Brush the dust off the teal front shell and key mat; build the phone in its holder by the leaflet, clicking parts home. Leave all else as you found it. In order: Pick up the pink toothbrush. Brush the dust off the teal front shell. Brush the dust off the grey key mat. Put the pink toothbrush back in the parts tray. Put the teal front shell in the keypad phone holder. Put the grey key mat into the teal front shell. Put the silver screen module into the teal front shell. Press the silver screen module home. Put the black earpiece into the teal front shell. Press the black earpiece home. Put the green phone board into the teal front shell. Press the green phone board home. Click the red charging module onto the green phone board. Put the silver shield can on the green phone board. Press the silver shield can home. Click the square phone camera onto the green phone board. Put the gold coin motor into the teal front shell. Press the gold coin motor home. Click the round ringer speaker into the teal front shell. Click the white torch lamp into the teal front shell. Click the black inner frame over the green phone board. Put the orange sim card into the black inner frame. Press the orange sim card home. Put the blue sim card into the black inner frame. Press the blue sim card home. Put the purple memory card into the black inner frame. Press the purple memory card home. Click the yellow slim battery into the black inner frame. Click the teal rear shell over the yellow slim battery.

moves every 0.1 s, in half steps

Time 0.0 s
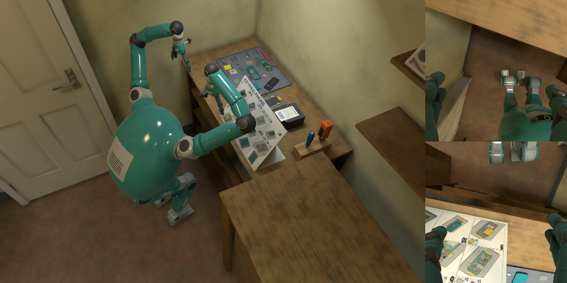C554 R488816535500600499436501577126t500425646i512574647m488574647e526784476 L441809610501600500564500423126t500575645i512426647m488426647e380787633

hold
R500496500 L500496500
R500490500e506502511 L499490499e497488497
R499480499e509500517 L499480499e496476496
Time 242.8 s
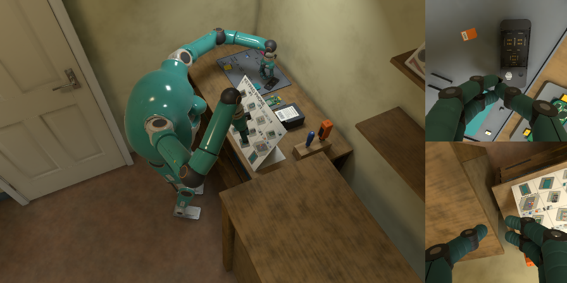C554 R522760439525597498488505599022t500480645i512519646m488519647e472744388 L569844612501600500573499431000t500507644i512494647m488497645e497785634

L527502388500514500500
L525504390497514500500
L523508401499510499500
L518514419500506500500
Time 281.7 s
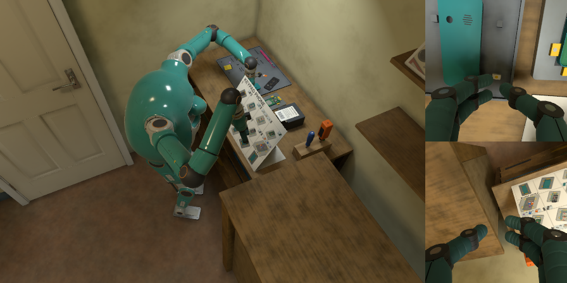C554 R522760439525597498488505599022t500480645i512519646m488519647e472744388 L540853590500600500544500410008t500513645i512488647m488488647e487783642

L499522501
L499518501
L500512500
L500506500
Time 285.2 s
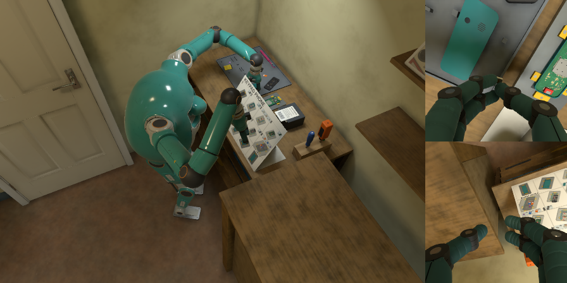C554 R522760439525597498488505599022t500480645i512519646m488519647e472744388 L547846588499600500581500441000t500507645i512493647m488497645e492784638

L537498492501420499500
L537498492501420499500
L537500494501420499500
L537500494500420500500
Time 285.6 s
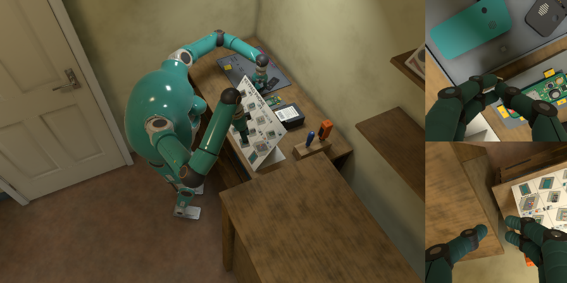C554 R522760439525597498488505599022t500480645i512519646m488519647e472744388 L555845587500600500600500498000t500507645i512493647m488497645e497787634

L535500493500422500500
L535500493501422499500
L537498492501420499500
L535500493500420500500
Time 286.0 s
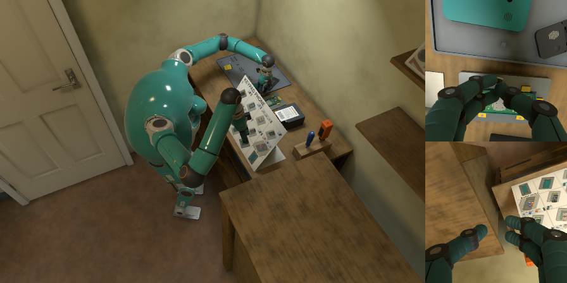C554 R522760439525597498488505599022t500480645i512519646m488519647e472744388 L563845585500600499584500555000t500507645i512493647m488497645e502790629

L537500492500420500500
L535500493501420499500
L535500493501422499500
L535500493501422499500
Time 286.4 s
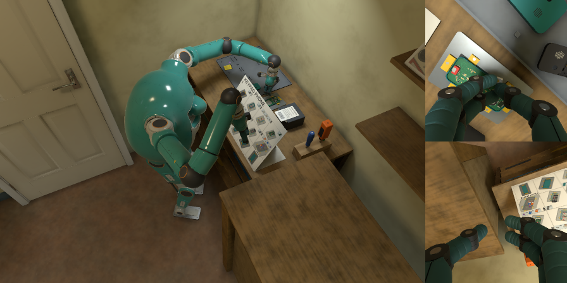C554 R522760439525597498488505599022t500480645i512519646m488519647e472744388 L571845584500600499538501593000t500507645i512493647m488497645e507791623

L537502492501420499500
L537502492499420499500
L535504493499420499500
L535504493501422499500
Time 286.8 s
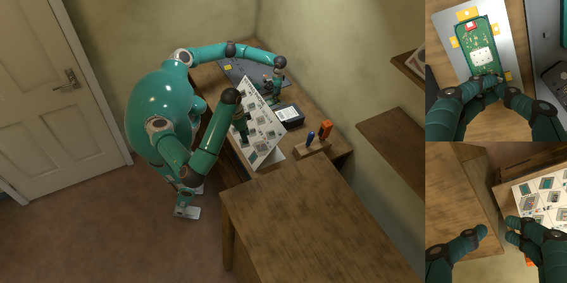C554 R522760439525597498488505599022t500480645i512519646m488519647e472744388 L579846582501600498478502598000t500507645i512493647m488497645e512793616

L534508494501428499500
L528512494500454500500
L521514496
L511514497
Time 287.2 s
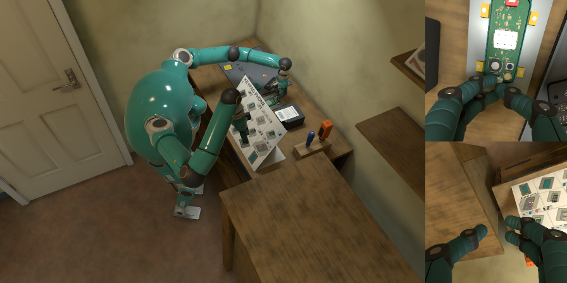C554 R522760439525597498488505599022t500480645i512519646m488519647e472744388 L585848581501600499446501584000t500507645i512493647m488497645e515794609

L504510499
hold
L500502500
hold
hold
